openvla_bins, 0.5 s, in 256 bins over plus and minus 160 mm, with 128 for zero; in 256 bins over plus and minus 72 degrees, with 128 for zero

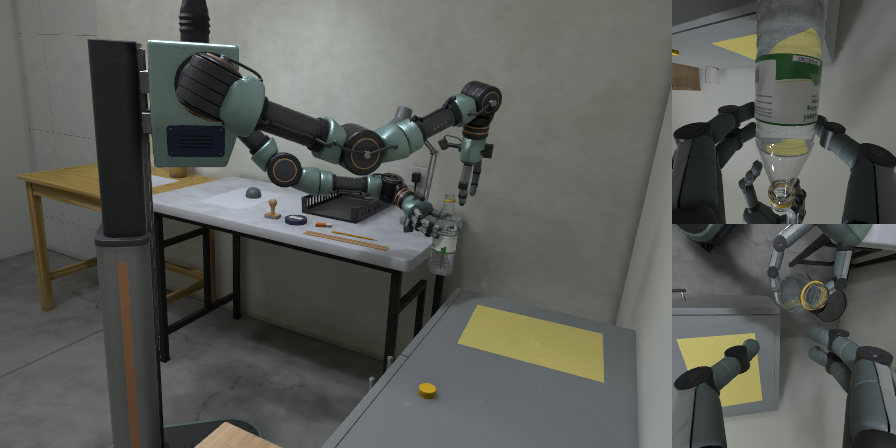R 319 -74 1260, -2 89 46, 41 -41 81, 50, tips 0 -34 146, 12 33 147, -12 33 147. L 286 13 1347, 54 51 -67, 81 -12 57, 51, tips 0 36 145, 12 -33 146, -12 -33 147. Camera 1342, 5 -96 -29

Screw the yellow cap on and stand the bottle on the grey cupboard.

116 202 58 141 84 96 101 128 128 128 128 128 128 128 128 128 128 128 128 128 128 128 73 128 128 128 128 128 128 128 128 128
